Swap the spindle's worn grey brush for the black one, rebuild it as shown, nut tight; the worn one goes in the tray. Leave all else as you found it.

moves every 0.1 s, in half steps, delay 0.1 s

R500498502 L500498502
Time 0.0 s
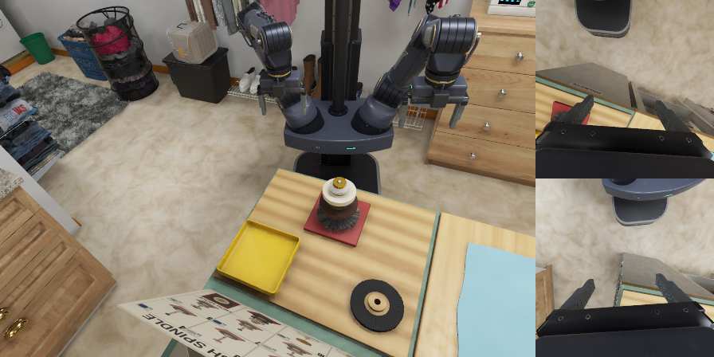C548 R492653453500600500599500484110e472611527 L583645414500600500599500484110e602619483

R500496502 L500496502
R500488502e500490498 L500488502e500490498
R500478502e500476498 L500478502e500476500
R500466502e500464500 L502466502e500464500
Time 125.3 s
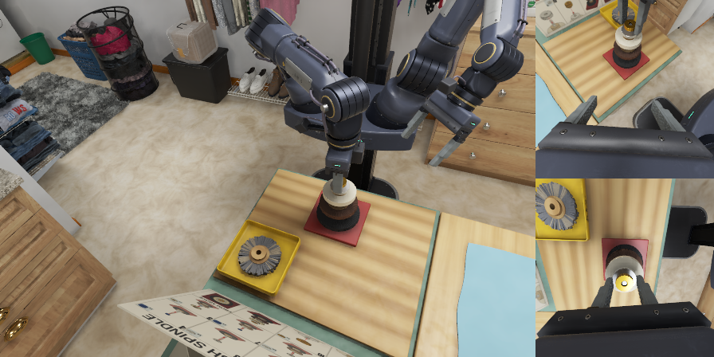C548 R524650377500600500512500599041e487589446 L571645393446582481467500594098e625560470

R498498502500374500500
R500498502500374500500
R500498504500374500500
R500500502500372498500
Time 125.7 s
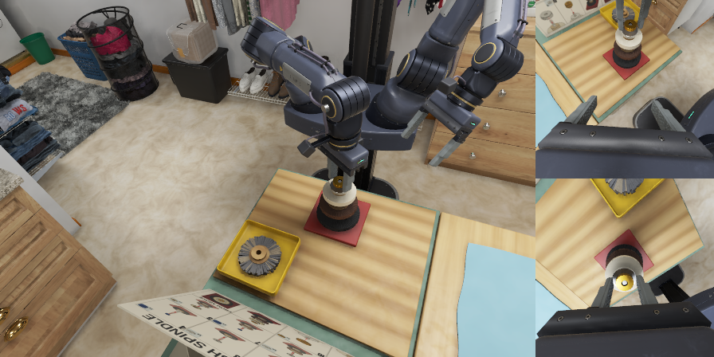C548 R524650377500600500437500578041e485591445 L571645393446582481467500594098e625560470

R500500502500376498500
R498498502500380500483e488520492
R498498504498424500500
R500498504498470500500
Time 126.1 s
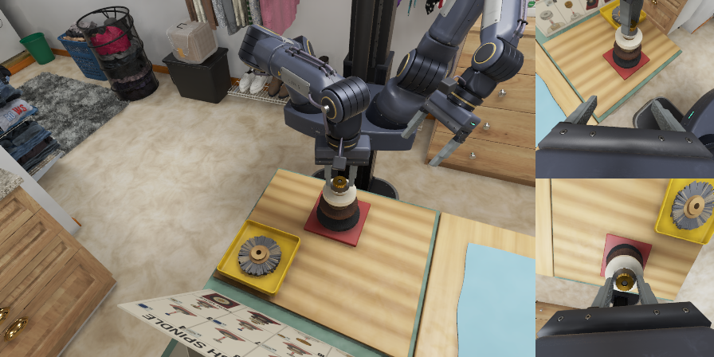C548 R523650377500600500400500502034e482595443 L571645393446582481467500594098e625560470

hold
R498498502500500500500
hold
R498498502500508500492
R500498502500550500500
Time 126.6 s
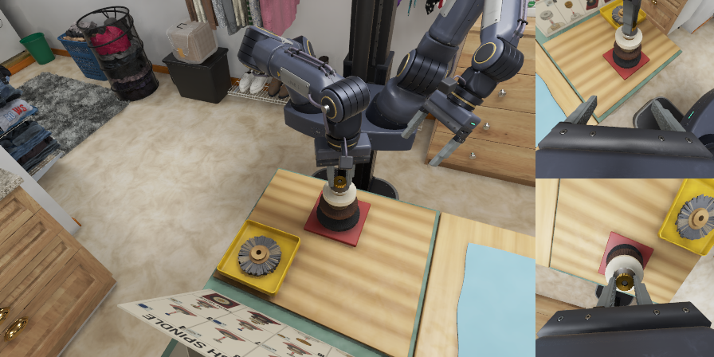C548 R523650377500600500400500501029e482595443 L571645393446582481467500594098e625560470

R500498502500598500500
R500498504500622500504
R500498504500624500500
R498498504500626500500e510488506
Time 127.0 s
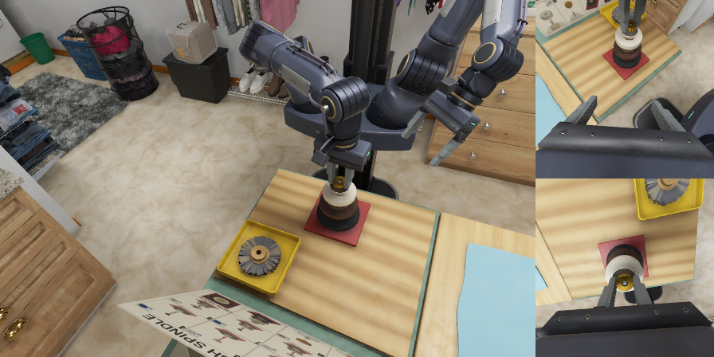C548 R523650377500600500429500570029e484592445 L571645393446582481467500594098e625560470

R498498504500626500500
R498498504500628500500
R500498504500626500500
R500498504500628500500
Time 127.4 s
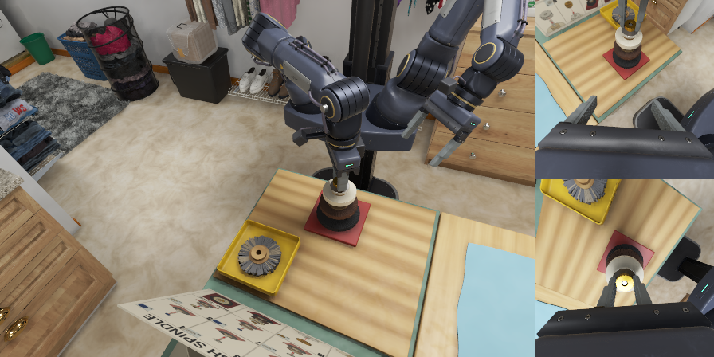C548 R524650377500600500499500600029e486590446 L571645393446582481467500594098e625560470

R500498504500628500500
R498498504500626500500e512490504
R498498504500626500500
R498498504500626500500
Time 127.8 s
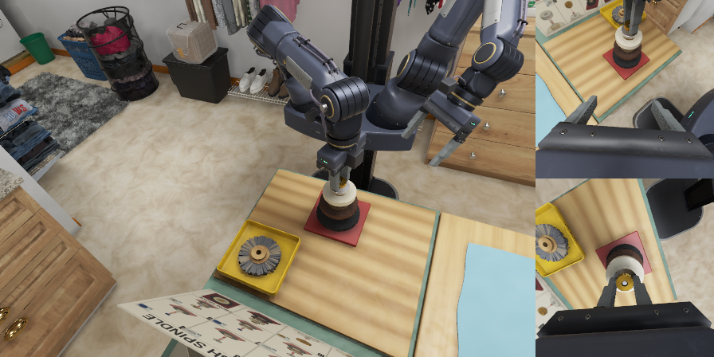C548 R523650376500600500578500562029e489586447 L571645393446582481467500594098e625560470

R498498504500626500500
R500498504500626500500
R500498504500628500500
R500498504500628500500
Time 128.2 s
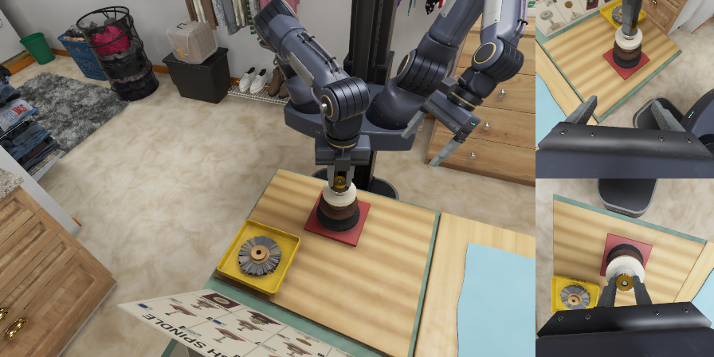C548 R523650376500600500598500478029e493584449 L571645393446582481467500594098e625560470

R500498504500628500500
R498498504500626500500e516492505
R498498504500626500500
R498498504500626500500
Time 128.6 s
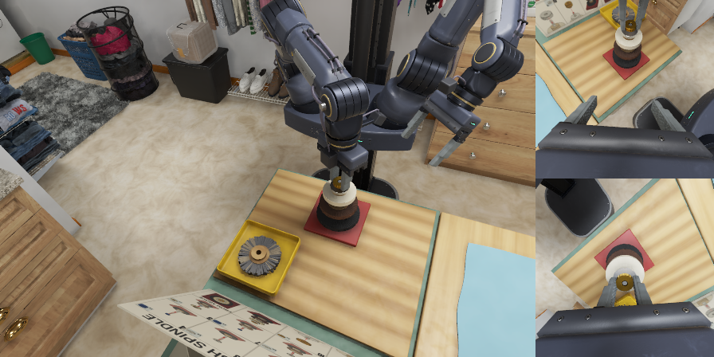C548 R523650376500600500543500410029e498581450 L571645393446582481467500594098e625560470

R500498504500628500500
R500498504500628500500
R500498504500618500514
R500498504500578500512
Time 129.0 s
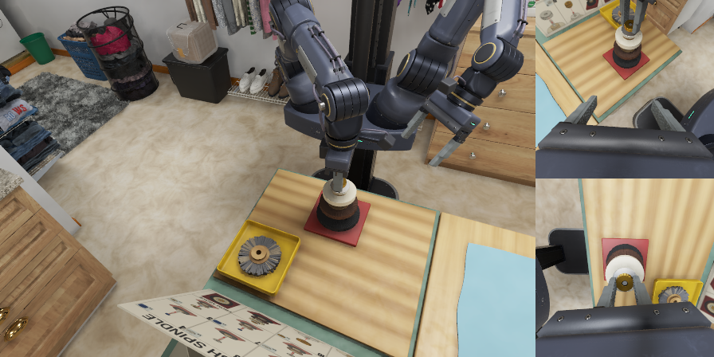C548 R523650377500600500448500414029e504579452 L571645393446582481467500594098e625560470

hold
hold
hold
R498498502
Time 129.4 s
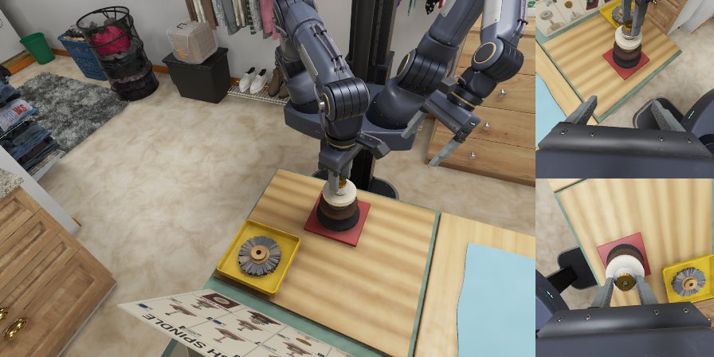C548 R524650377500600500437500423041e505579452 L571645393446582481467500594098e625560470

R498498502500492500500
R498500502500450500500
R498500502500404500500
R498500502500380500500
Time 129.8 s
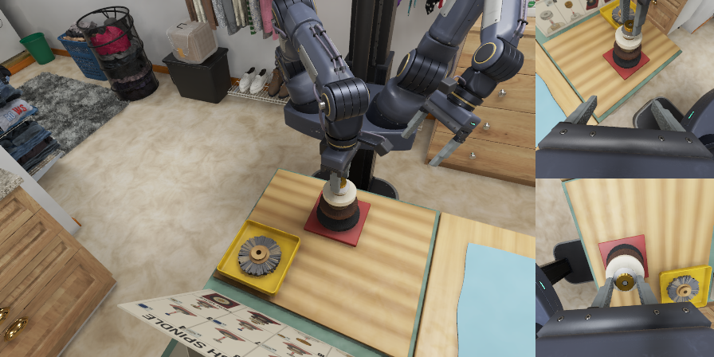C548 R523650377500600500466500406041e503580451 L571645393446582481467500594098e625560470

R500498502498376500500e470510493
R500498504498374500500
R498498504500374500500
R498498502500372500500
